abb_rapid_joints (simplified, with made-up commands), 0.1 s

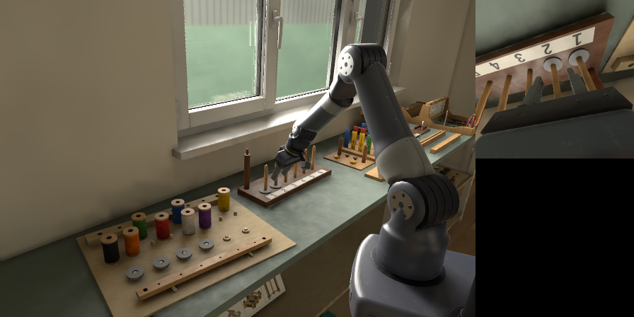R joints 44 48 83 22 25 140, 498 -374 87, 41 -17 -90, 38 93 0, 51. Torso joints 455. Base. Camera 160 793 649, 37 -85 -38, -91 -40 1
MoveAbsJ [44.0,48.4,83.4,21.9,25.3,140.2], v10, fine, tool0;
g_MoveTo 50.6;
Set_torso [454.8];
Set_base [0.0,0.0,0.0];

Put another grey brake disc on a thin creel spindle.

MoveAbsJ [44.1,43.3,87.7,23.8,27.1,136.2], v300, fine, tool0;
